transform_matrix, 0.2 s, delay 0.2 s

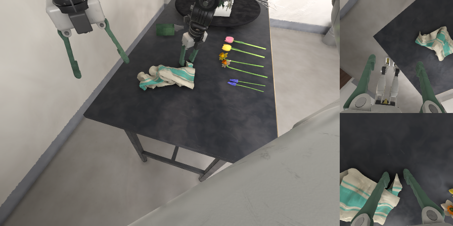R 718 -396 18, 24 2 -97, 8 -100 0, 44. L 591 -14 220, 0 0 -100, 0 -100 0, 124. Camera 188 -31 505, 49 -25 -84, -45 -89 0
right matrix: 0.967 0.083 0.240 0.718 0.080 -0.997 0.022 -0.396 0.241 -0.002 -0.971 0.018; gripper: 0.044
left matrix: 1.000 0.000 0.002 0.591 0.000 -1.000 0.000 -0.014 0.002 0.000 -1.000 0.220; gripper: 0.124

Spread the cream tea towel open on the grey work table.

right matrix: 0.967 0.083 0.242 0.718 0.080 -0.997 0.021 -0.396 0.243 -0.001 -0.970 0.012; gripper: 0.034
left matrix: 1.000 0.000 0.001 0.591 0.000 -1.000 0.000 -0.015 0.001 0.000 -1.000 0.220
